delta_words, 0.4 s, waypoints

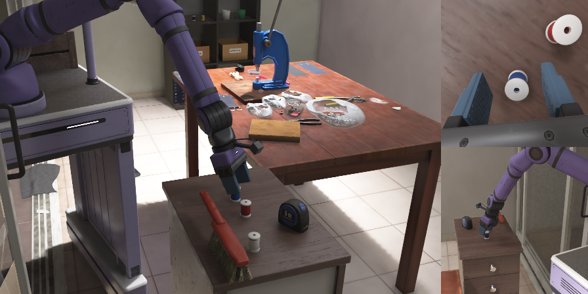R 51 628 1152, 34 93 -17, -44 0 -90, 58. Camera 1481, 0 41 91, 100 -1 0

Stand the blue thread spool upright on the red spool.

R left 3 down 18 away 1
